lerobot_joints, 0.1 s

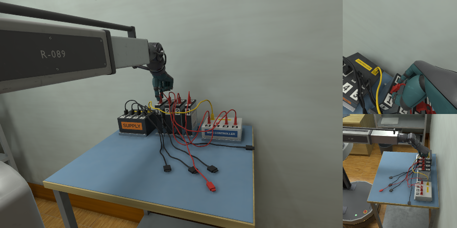R joints 0 88 186 6 -51 1, 826 40 176, 0 11 -99, 100 -1 0, 10, tips 15 27 122, 15 68 123, 7 36 86, -9 32 78, -18 32 70. Torso joints 700. Base. Camera 3 -329 386, 88 35 -31, 34 -94 -9
{"j1.pos": -0.3, "j2.pos": 87.7, "j3.pos": 185.9, "j4.pos": 5.7, "j5.pos": -50.8, "j6.pos": 0.7, "grip.pos": 11, "thumb_x.pos": 14.9, "thumb_y.pos": 26.6, "thumb_z.pos": 121.9, "index_x.pos": 15.2, "index_y.pos": 68.0, "index_z.pos": 122.9, "middle_x.pos": 6.9, "middle_y.pos": 35.9, "middle_z.pos": 86.1, "ring_x.pos": -8.6, "ring_y.pos": 31.7, "ring_z.pos": 78.5, "little_x.pos": -18.4, "little_y.pos": 32.3, "little_z.pos": 70.3, "t1.pos": 700.2, "forward.pos": 0.0, "left.pos": 0.0, "turn_left.pos": 0.0}

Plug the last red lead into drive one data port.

{"j1.pos": -0.3, "j2.pos": 87.7, "j3.pos": 185.9, "j4.pos": 5.7, "j5.pos": -50.7, "j6.pos": 0.7, "grip.pos": 11, "thumb_x.pos": 14.8, "thumb_y.pos": 26.0, "thumb_z.pos": 121.9, "index_x.pos": 15.4, "index_y.pos": 68.4, "index_z.pos": 122.7, "middle_x.pos": 6.0, "middle_y.pos": 36.9, "middle_z.pos": 87.8, "ring_x.pos": -8.6, "ring_y.pos": 31.4, "ring_z.pos": 78.6, "little_x.pos": -18.3, "little_y.pos": 32.4, "little_z.pos": 70.6, "t1.pos": 700.1, "forward.pos": 0.2, "left.pos": 0.0, "turn_left.pos": 0.0}
